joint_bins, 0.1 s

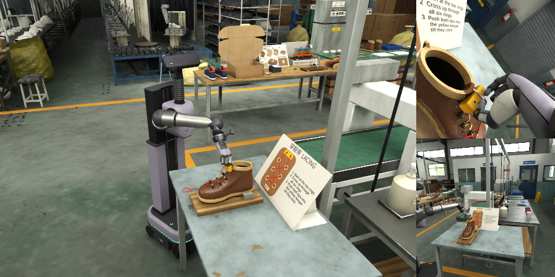R joints 126 39 57 75 -94 -69 60, 630 -242 208, 0 0 -100, 89 -46 0, 6, tips 15 26 90, 15 52 91, 6 37 62, -8 34 55. Torso joints 676. Base. Camera 1423 -1220 968, -61 66 -44, 74 68 -1

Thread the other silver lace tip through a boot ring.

128 128 129 128 128 128 127 19 128 128 128 128 128 128 128 128 128 128 128 128 128 128 128 128
